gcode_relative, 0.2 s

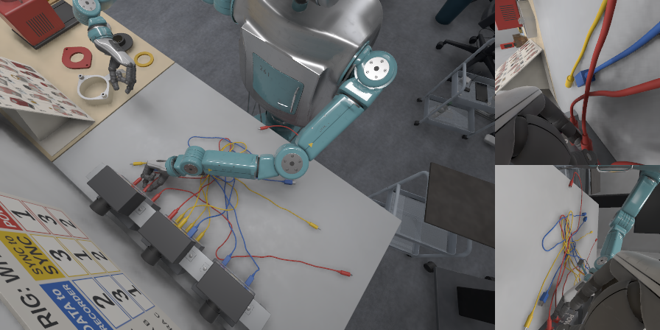R 497 -368 179, 65 24 -72, -35 94 0, 12, tips 16 28 124, 15 66 125, 7 43 74. L 675 -129 36, 83 -4 -56, 10 99 8, 0, tips 18 -37 123, 16 -57 126, 6 -45 63. Base. Camera 658 249 809, -31 -20 -93, -62 78 4

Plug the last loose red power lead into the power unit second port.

T1 G91 G1 X0.0 Y0.0 Z0.0 A0.0 B0.0 C0.0 S11.3
T2 G91 G1 X2.9 Y1.0 Z0.6 A0.9 B-0.2 C-1.5 S0.0
